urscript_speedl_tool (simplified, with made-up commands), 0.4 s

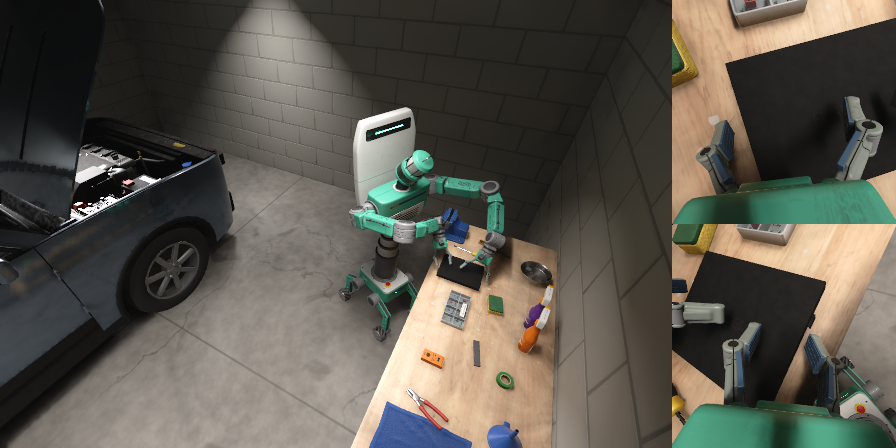R 585 1291 1211, 18 74 -65, -90 39 20, 56. L 719 1296 1130, -41 84 -36, -81 -16 56, 116. Base. Camera 2211, 0 64 77, 100 0 0

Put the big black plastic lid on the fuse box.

right: speedl(in_tool([-0.006, -0.019, 0.020, 0.00, 0.00, 0.00]), a=5)
right: rq_move(132)
left: speedl(in_tool([-0.005, 0.025, 0.013, 0.00, 0.00, 0.00]), a=5)
left: rq_move(0)
set_base([0.000, 0.000, 0.000])
